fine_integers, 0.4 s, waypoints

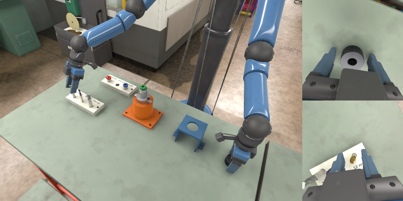R 763 -383 88, 42 -10 -90, -24 -97 0, 41. L 611 395 17, 0 0 -100, 98 18 0, 75. Base. Camera 1095 318 694, -59 -40 -71, -59 81 3
76262,-38282,8811,29915,-3592,6844,4085,61142,39550,1687,20060,24174,26,7492,0,0,0

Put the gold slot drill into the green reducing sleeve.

76270,-38299,8919,29972,-3379,6766,1046,61145,39548,1695,20058,24171,30,1080,1,-4,0
